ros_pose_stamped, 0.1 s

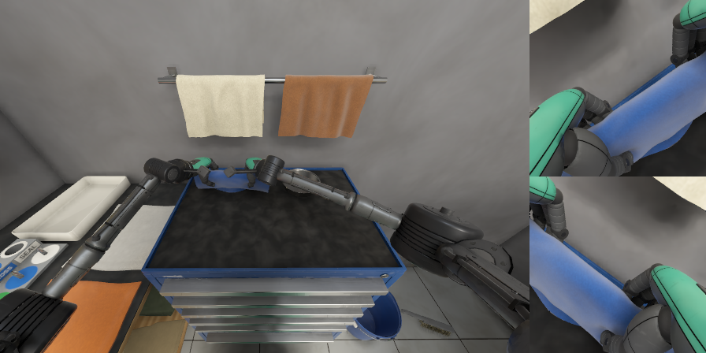R 612 57 170, 27 21 -94, 93 18 31, 16, tips 16 25 124, 20 59 125, 3 53 126, -12 49 122, -28 90 109. L 612 187 171, 27 -21 -94, -93 18 -31, 19, tips 15 -29 124, 21 -65 125, 4 -61 125, -13 -59 122, -28 -59 109. Base. Head 0 36. Camera 100 0 581, 79 0 -61, 0 -100 0
right_pose: {position: {x: 0.6121, y: 0.0575, z: 0.1695}, orientation: {x: 0.617, y: 0.767, z: 0.170, w: 0.041}}
right_gripper: {position: 0.0159}
right_thumb: {thumb_x: 0.0157, thumb_y: 0.0253, thumb_z: 0.1239}
right_index: {index_x: 0.0204, index_y: 0.0590, index_z: 0.1250}
right_middle: {middle_x: 0.0030, middle_y: 0.0534, middle_z: 0.1263}
right_ring: {ring_x: -0.0124, ring_y: 0.0494, ring_z: 0.1220}
right_little: {little_x: -0.0280, little_y: 0.0905, little_z: 0.1088}
left_pose: {position: {x: 0.6118, y: 0.1868, z: 0.1707}, orientation: {x: -0.617, y: 0.767, z: -0.168, w: 0.042}}
left_gripper: {position: 0.0186}
left_thumb: {thumb_x: 0.0147, thumb_y: -0.0289, thumb_z: 0.1238}
left_index: {index_x: 0.0206, index_y: -0.0645, index_z: 0.1250}
left_middle: {middle_x: 0.0044, middle_y: -0.0605, middle_z: 0.1252}
left_ring: {ring_x: -0.0128, ring_y: -0.0587, ring_z: 0.1223}
left_little: {little_x: -0.0279, little_y: -0.0595, little_z: 0.1093}
base: {forward: 0.0000, left: 0.0000, turn_left: 0.000}
head: {pan: -0.001, tilt: 0.629}

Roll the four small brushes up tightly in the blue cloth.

right_pose: {position: {x: 0.6053, y: 0.0576, z: 0.1741}, orientation: {x: 0.617, y: 0.768, z: 0.170, w: 0.040}}
right_gripper: {position: 0.0014}
right_thumb: {thumb_x: 0.0155, thumb_y: 0.0375, thumb_z: 0.1210}
right_index: {index_x: 0.0203, index_y: 0.0533, index_z: 0.1233}
right_middle: {middle_x: 0.0038, middle_y: 0.0477, middle_z: 0.1237}
right_ring: {ring_x: -0.0124, ring_y: 0.0492, ring_z: 0.1219}
right_little: {little_x: -0.0277, little_y: 0.0905, little_z: 0.1089}
left_pose: {position: {x: 0.6050, y: 0.1869, z: 0.1753}, orientation: {x: -0.617, y: 0.767, z: -0.168, w: 0.042}}
left_gripper: {position: 0.0037}
left_thumb: {thumb_x: 0.0157, thumb_y: -0.0389, thumb_z: 0.1213}
left_index: {index_x: 0.0205, index_y: -0.0597, index_z: 0.1242}
left_middle: {middle_x: 0.0046, middle_y: -0.0572, middle_z: 0.1242}
left_ring: {ring_x: -0.0125, ring_y: -0.0579, ring_z: 0.1215}
left_little: {little_x: -0.0279, little_y: -0.0594, little_z: 0.1093}
head: {pan: -0.003, tilt: 0.629}
